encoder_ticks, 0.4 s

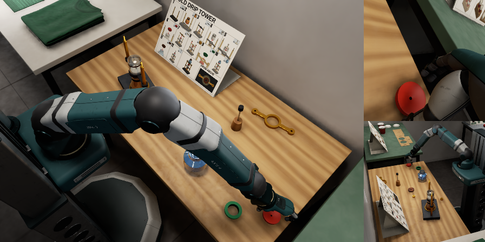R joints 59 57 84 2 0, 418 -567 45, 0 0 -100, 51 -86 0, 76, tips 15 1 125, 24 92 125, 6 92 126. Torso joints 588. Base. Camera 15 -549 966, 39 41 -82, 72 -69 0
2719,2697,3002,2075,2050,76,15,1,125,24,92,125,6,92,126,588,0,0,2048

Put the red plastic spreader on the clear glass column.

2720,2735,2984,2053,2049,76,15,1,125,24,92,125,6,92,125,588,0,0,2048
